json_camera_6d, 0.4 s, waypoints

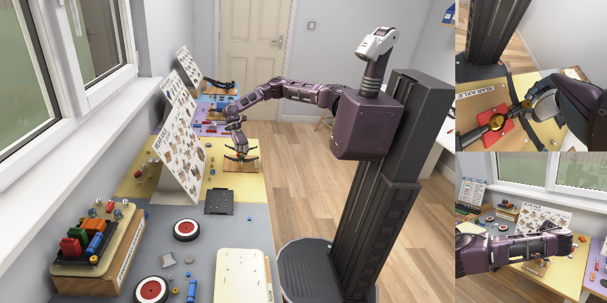R 65 10 1259, -3 87 50, 49 45 -75, 16, tips 14 24 105, 20 53 105, 5 53 105, -8 34 56, -18 33 50. Base. Camera 734, 3 -86 -50
{"arm": {"position": [0.065, 0.010, 1.259], "rotation": [0.871, -0.220, 0.439, 0.490, 0.448, -0.748], "gripper": 0.016, "thumb": [0.014, 0.024, 0.105], "index": [0.020, 0.053, 0.105], "middle": [0.005, 0.053, 0.105], "ring": [-0.008, 0.034, 0.056], "little": [-0.018, 0.033, 0.050]}, "base": [0.000, 0.000, 0.000]}

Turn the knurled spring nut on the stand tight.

{"arm": {"position": [0.065, 0.011, 1.260], "rotation": [0.999, 0.015, 0.039, 0.027, 0.505, -0.863], "gripper": 0.000, "thumb": [0.013, 0.034, 0.102], "index": [0.019, 0.050, 0.104], "middle": [0.005, 0.048, 0.103], "ring": [-0.008, 0.034, 0.054], "little": [-0.017, 0.033, 0.048]}, "base": [0.000, 0.000, 0.000]}
